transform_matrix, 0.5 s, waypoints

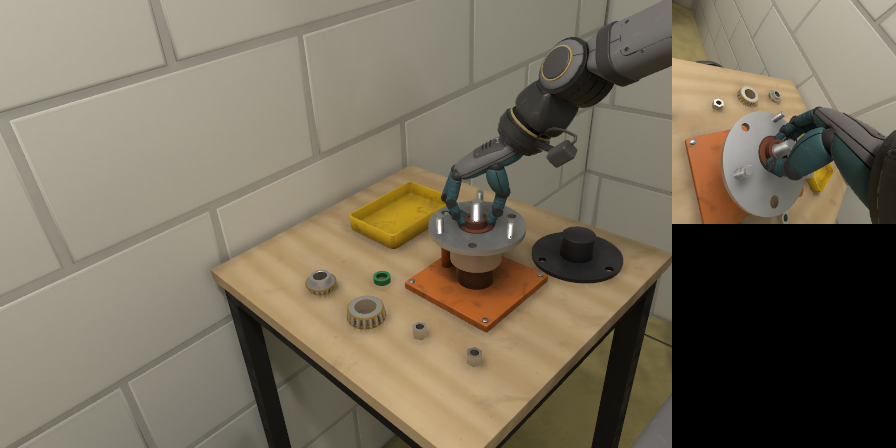R 448 40 116, 0 0 -100, 87 49 0, 24, tips 13 21 104, 20 57 105, 6 58 105. Base. Camera 67 562 504, 69 -52 -51, -65 -75 -12
matrix: -0.494 0.869 -0.003 0.448 0.869 0.494 -0.003 0.040 -0.001 -0.004 -1.000 0.116; gripper: 0.024; thumb: 0.013 0.021 0.104; index: 0.020 0.057 0.105; middle: 0.006 0.058 0.105
base: 0.000 0.000 0.000

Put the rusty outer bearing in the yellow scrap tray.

matrix: -0.494 0.869 -0.003 0.449 0.869 0.494 -0.002 0.040 -0.001 -0.004 -1.000 0.137; gripper: 0.009; thumb: 0.015 0.039 0.099; index: 0.019 0.048 0.103; middle: 0.005 0.050 0.102
